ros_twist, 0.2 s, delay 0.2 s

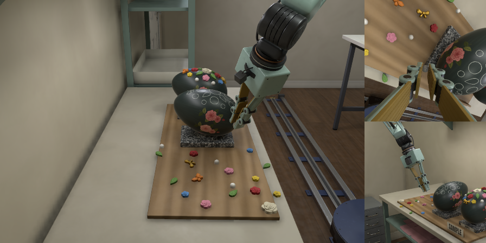R 826 335 1016, 20 -39 -90, 41 -80 44, 13. Base. Camera 965 1257 1446, 4 -90 -43, -100 -4 -1

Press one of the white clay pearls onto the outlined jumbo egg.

twist: {linear: {x: -0.015, y: 0.042, z: -0.142}, angular: {x: 0.62, y: 0.29, z: 0.00}}
gripper: {position: 0.010}
cmd_vel: {linear: {x: 0.000, y: 0.000}, angular: {z: 0.00}}
